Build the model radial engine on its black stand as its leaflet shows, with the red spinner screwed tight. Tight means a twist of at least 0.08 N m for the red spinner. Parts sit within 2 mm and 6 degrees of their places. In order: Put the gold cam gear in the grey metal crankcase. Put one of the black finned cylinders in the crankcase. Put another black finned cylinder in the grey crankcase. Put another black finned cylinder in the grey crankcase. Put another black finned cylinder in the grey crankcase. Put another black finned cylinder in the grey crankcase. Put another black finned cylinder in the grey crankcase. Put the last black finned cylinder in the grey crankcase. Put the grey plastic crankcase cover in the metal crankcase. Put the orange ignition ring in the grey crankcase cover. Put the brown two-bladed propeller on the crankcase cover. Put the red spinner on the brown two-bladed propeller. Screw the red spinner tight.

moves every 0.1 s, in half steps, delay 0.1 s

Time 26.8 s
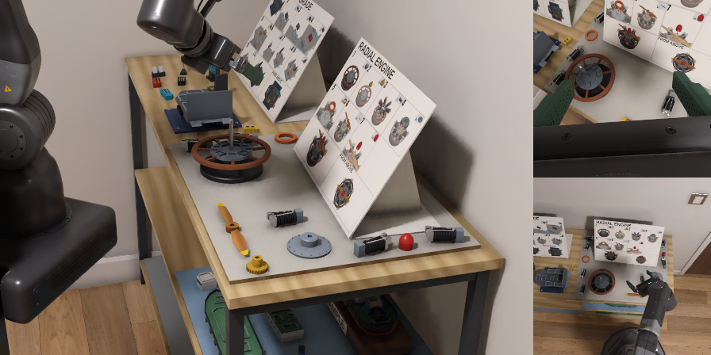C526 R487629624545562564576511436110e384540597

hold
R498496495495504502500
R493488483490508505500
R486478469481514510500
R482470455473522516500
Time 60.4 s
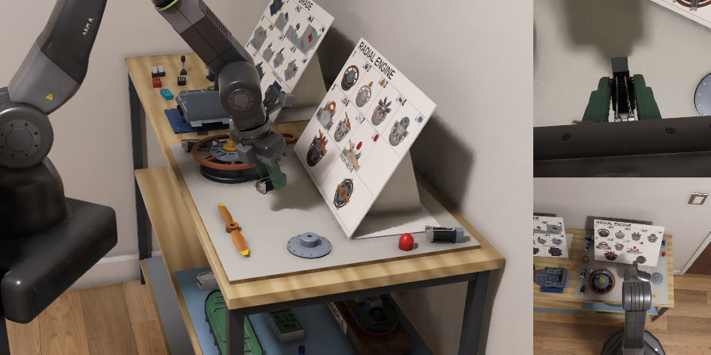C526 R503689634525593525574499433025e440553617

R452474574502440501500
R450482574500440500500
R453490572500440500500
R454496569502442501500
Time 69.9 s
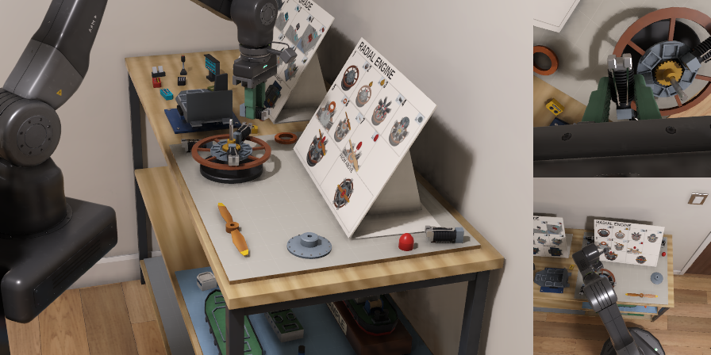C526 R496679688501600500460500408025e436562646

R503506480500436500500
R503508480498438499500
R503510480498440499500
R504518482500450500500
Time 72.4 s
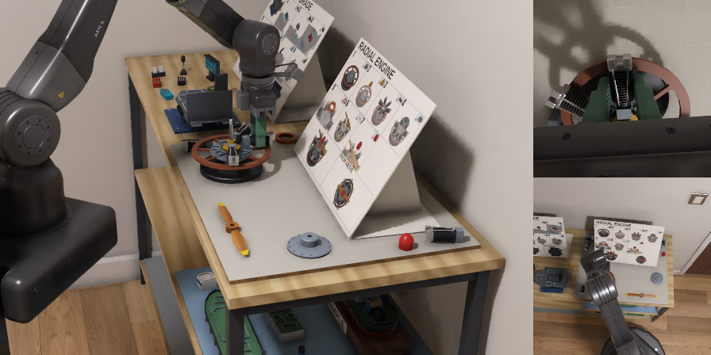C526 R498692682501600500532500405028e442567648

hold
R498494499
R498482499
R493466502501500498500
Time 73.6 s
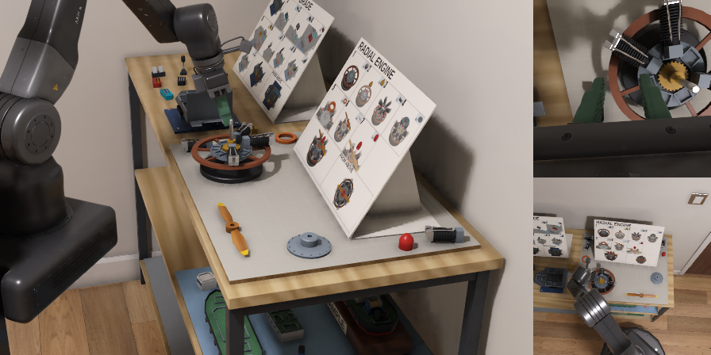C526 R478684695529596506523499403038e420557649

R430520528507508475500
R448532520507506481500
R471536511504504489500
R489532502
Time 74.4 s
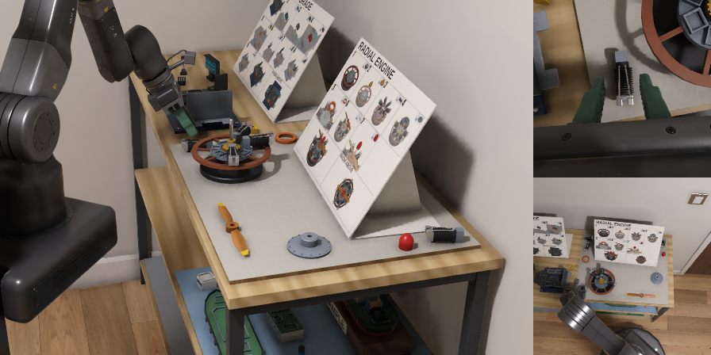C526 R461694702549587508516500401038e413562660

hold
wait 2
R501498498501500498500
hold
hold
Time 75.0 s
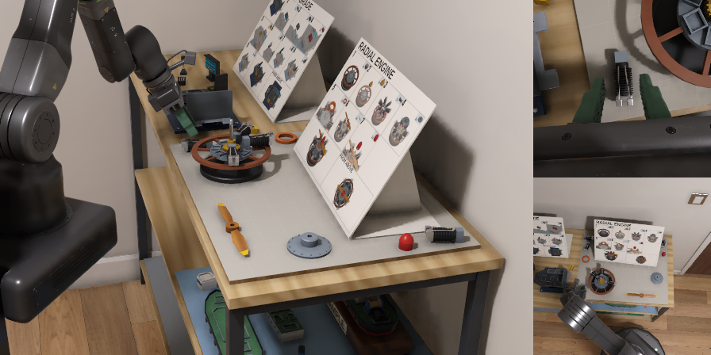C526 R461694702550586508516500401038e413562660

R507510498
R513524500
R516534502
R515536501499500502500
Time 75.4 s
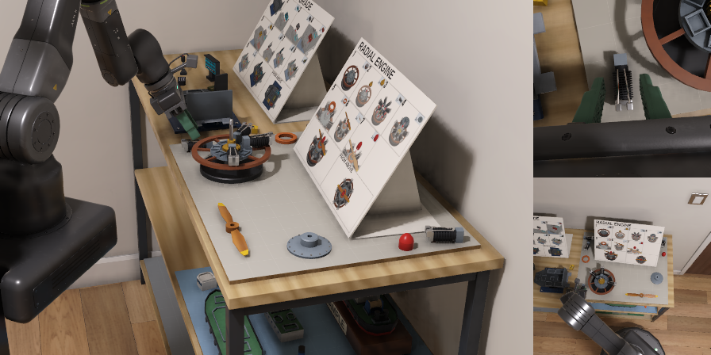C526 R463697702550586508516500401038e417566663

R508530501
R503520499
R499510497
hold
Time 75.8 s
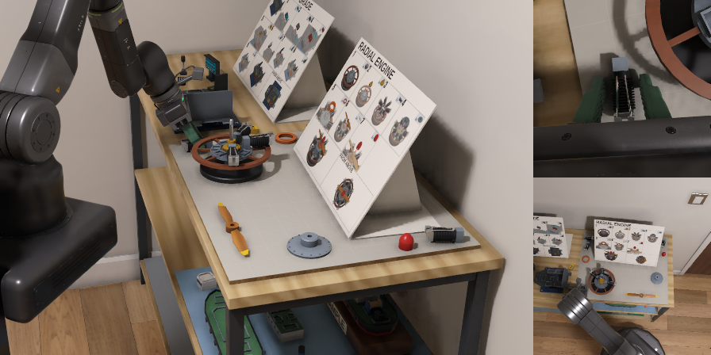C526 R465703703549587508516500401038e420569666

hold
R500498500500500500479
hold
hold
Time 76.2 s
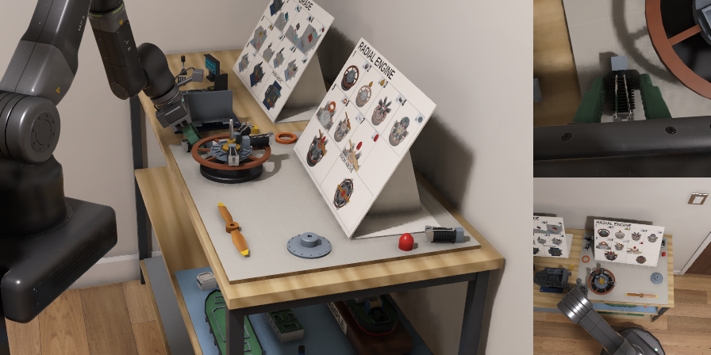C526 R465704703549587508516500401038e420569666

hold
hold
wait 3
R499480497
R500456494
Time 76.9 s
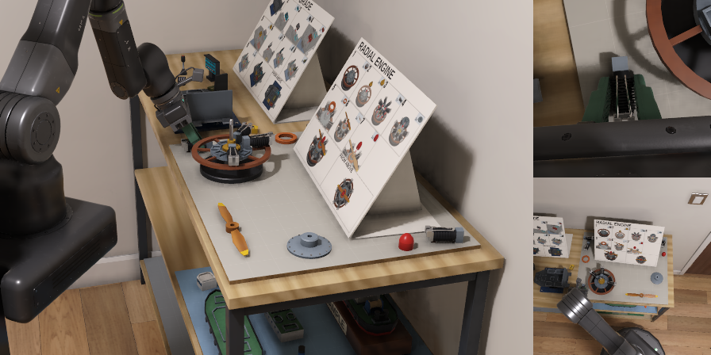C526 R465704703549587508516500401025e420569666

R502434482501504498500
R507424469501512498500
R514436443500520500500
R518458421499526502500
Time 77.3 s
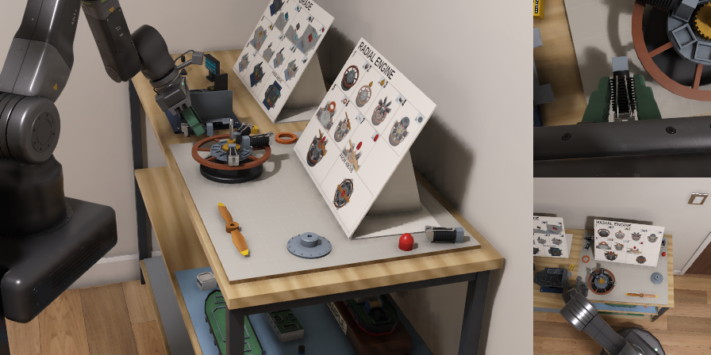C526 R466689698550587506510501401025e414558654

R520478414502530501500
R518496419500528500500
R511510445500520500500
R505514474500510500500
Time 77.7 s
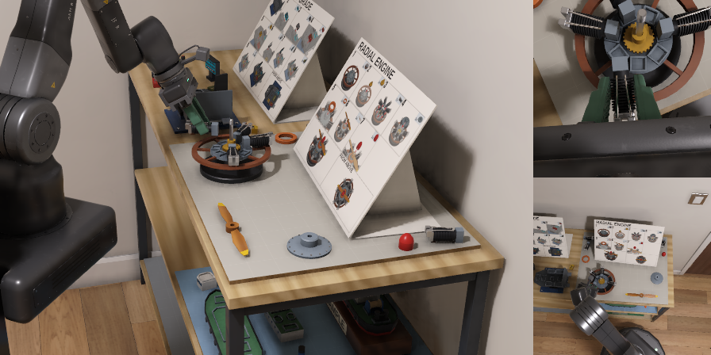C526 R470685682549587497492501400025e415555648

R500510489
hold
hold
hold
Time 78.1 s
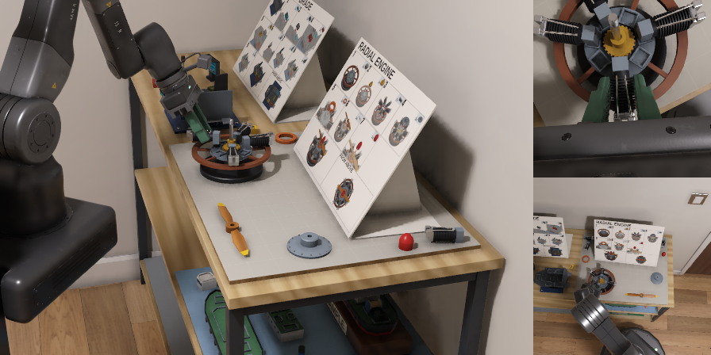C526 R470687678549587495487501401025e417556648

R499504502500502500500
R499510502
R499512502
R498510499502500501500
R499508497
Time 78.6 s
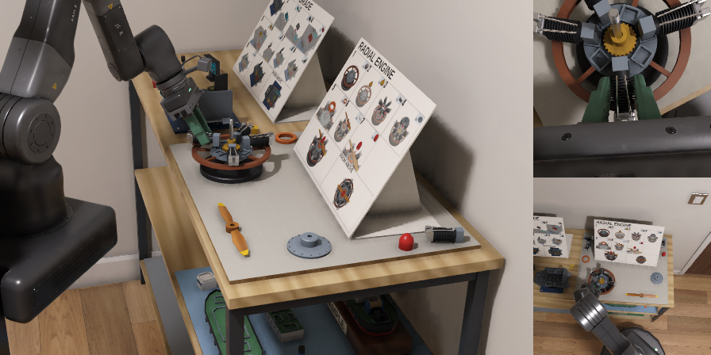C526 R470690679549587494486501401025e418557650

R499508497
hold
hold
R500500500500500500513
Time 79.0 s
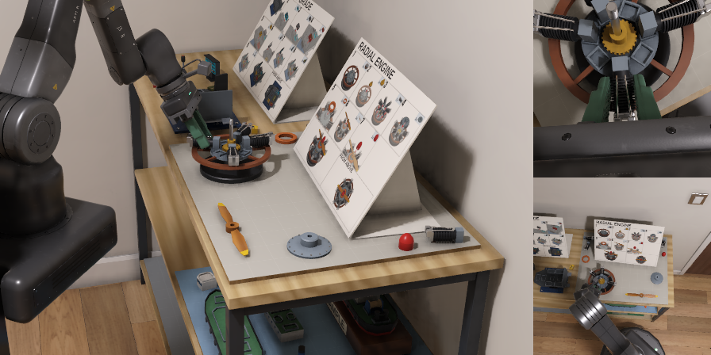C526 R470691679549587495486502401025e419558651

hold
hold
hold
R497496497
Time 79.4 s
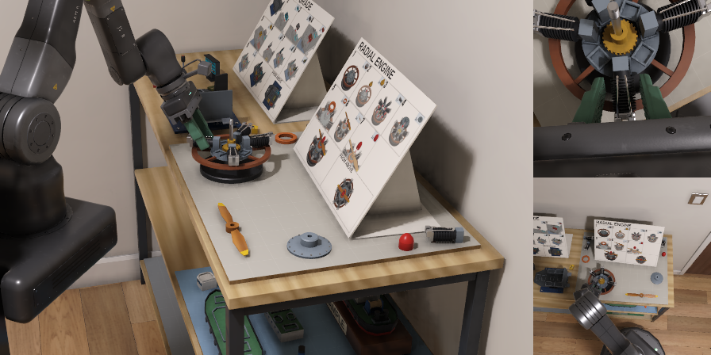C526 R470691679549587494486501401038e419558651

R489482496
R480466491
R469456474
R464456457
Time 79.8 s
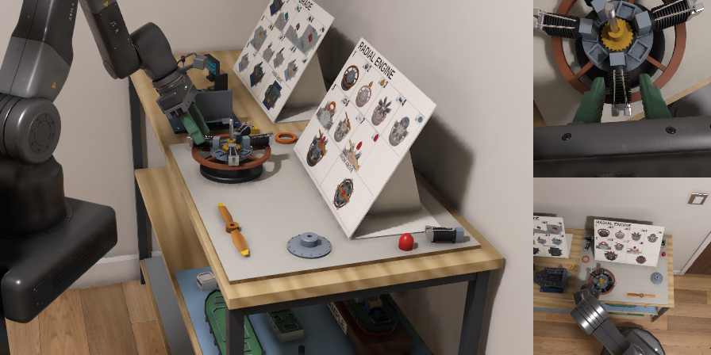C526 R467686677549587495486502401038e416555648

R471466458
R482478468
R491490484
hold
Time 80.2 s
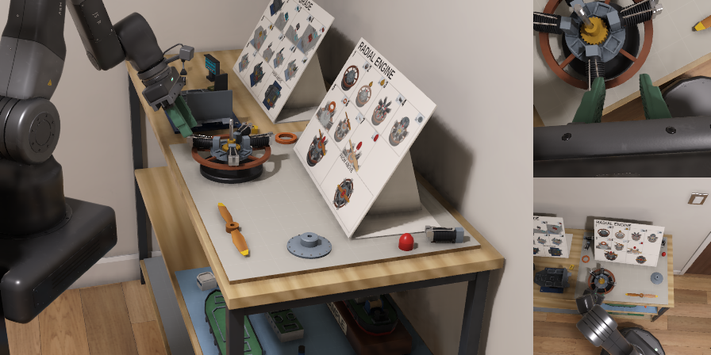C526 R462680670549587495486502401038e410549638

hold
hold
R499500497
B497498498
B489494494
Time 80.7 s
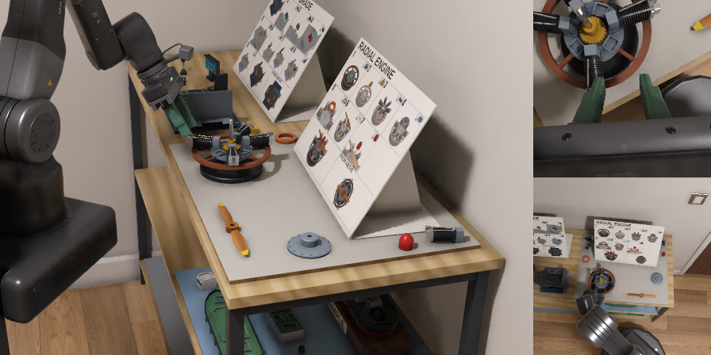C526 R462680670549587495486502401038e409549637

B478487488
B467480481
B458475476
B452472473
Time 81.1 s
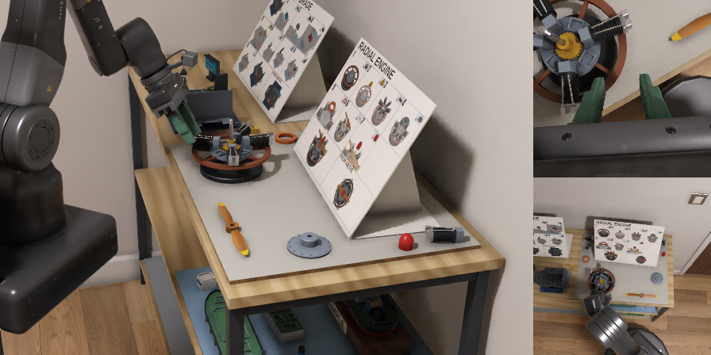C526 R466680657548587493483501402038e412549626

B448471471
B447470470
B449471471
B454474474
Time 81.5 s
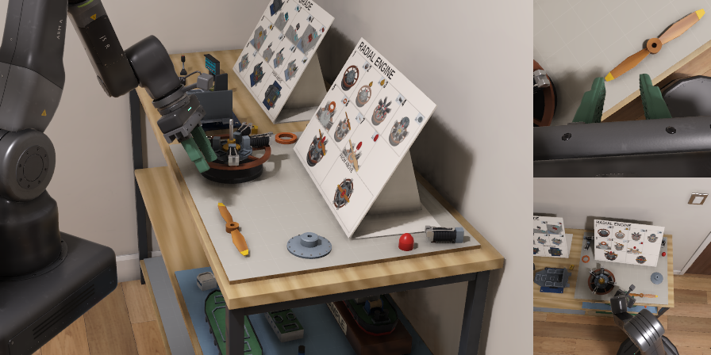C526 R475680623548587489474502403038e419549598

B462478478
B471483483
B481489489
B492494495
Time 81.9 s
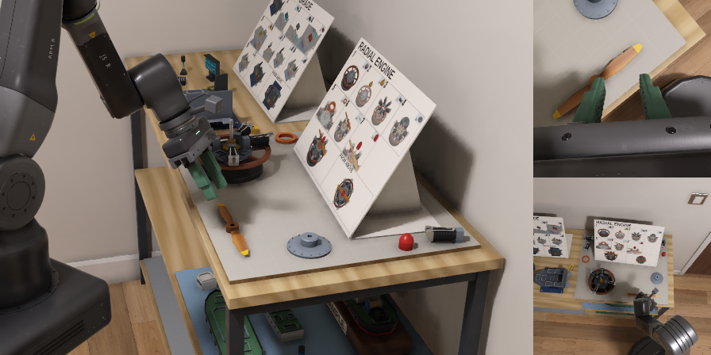C526 R480680597547587486467502405038e423549576

B498492496
B497482491
B493469485
B490458479
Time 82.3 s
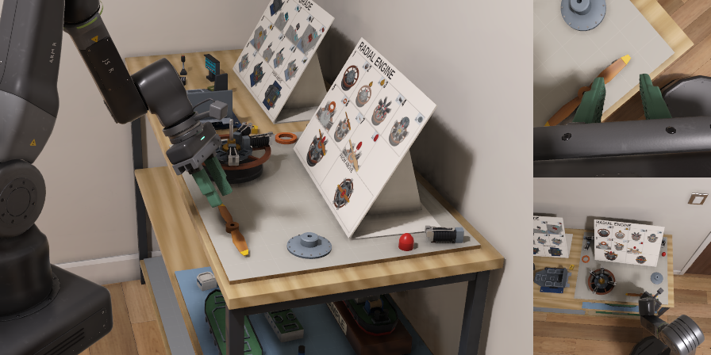C526 R484680591547587484465501406038e426549570

B488449475
B487443472
B486441470
B486442470
